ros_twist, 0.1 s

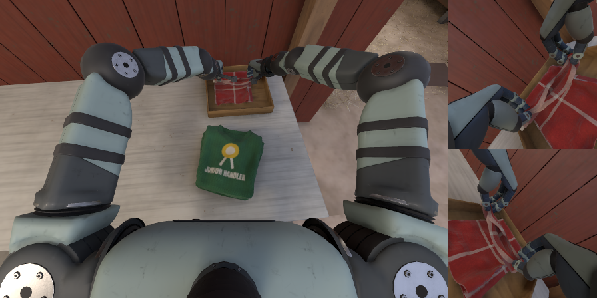R 694 -114 885, 14 11 -98, 91 37 17, 0, tips 14 36 103, 17 48 105, 3 46 105, -11 42 102. L 691 18 887, 18 -9 -98, -98 8 -18, 0, tips 13 -36 102, 17 -48 105, 4 -48 104, -10 -44 102. Base. Head 0 64. Camera 118 -1 1399, 44 0 -90, 0 -100 0

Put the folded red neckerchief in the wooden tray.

right_twist: {linear: {x: -0.033, y: 0.002, z: -0.044}, angular: {x: 0.00, y: 0.18, z: -0.01}}
right_gripper: {position: 0.000}
right_thumb: {thumb_x: 0.000, thumb_y: 0.000, thumb_z: 0.000}
right_index: {index_x: 0.000, index_y: 0.000, index_z: 0.000}
right_middle: {middle_x: 0.000, middle_y: 0.000, middle_z: 0.000}
right_ring: {ring_x: 0.000, ring_y: 0.000, ring_z: 0.000}
left_twist: {linear: {x: -0.037, y: 0.001, z: -0.047}, angular: {x: 0.00, y: 0.12, z: 0.00}}
left_gripper: {position: 0.000}
left_thumb: {thumb_x: 0.000, thumb_y: 0.000, thumb_z: 0.000}
left_index: {index_x: 0.000, index_y: 0.000, index_z: 0.000}
left_middle: {middle_x: 0.000, middle_y: 0.000, middle_z: 0.000}
left_ring: {ring_x: 0.000, ring_y: 0.000, ring_z: 0.000}
cmd_vel: {linear: {x: 0.000, y: 0.000}, angular: {z: 0.00}}
head: {pan: 0.00, tilt: 0.00}
